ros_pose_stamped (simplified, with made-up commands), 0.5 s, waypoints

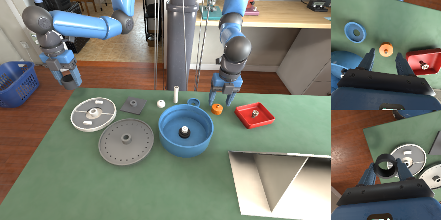R 405 -442 119, 0 0 -100, 0 100 0, 58. L 424 154 58, 0 0 -100, 0 100 0, 59. Base. Camera 915 -42 524, -68 -3 -73, -5 100 1
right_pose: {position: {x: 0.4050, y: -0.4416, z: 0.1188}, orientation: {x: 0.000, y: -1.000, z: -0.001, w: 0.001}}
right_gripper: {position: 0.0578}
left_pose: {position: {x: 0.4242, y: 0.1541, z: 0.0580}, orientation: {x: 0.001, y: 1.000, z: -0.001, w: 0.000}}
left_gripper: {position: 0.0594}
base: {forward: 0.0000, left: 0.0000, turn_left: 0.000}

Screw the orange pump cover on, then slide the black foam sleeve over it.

right_pose: {position: {x: 0.4054, y: -0.4416, z: 0.1186}, orientation: {x: 0.000, y: -1.000, z: -0.002, w: 0.001}}
right_gripper: {position: 0.0498}
left_pose: {position: {x: 0.4238, y: 0.1543, z: 0.0168}, orientation: {x: 0.001, y: 1.000, z: -0.001, w: 0.000}}
